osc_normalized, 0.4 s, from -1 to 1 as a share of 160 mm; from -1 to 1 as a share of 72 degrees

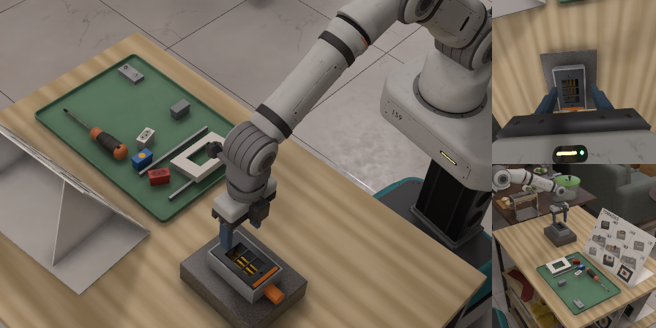R 700 65 140, 0 -1 -100, -99 -13 0, 64. Camera 1292 722 1320, -44 -49 -75, -79 61 6

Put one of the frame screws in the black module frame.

[-0.157, -0.655, 0.036, 0.002, -0.003, 0.043, 0.66]
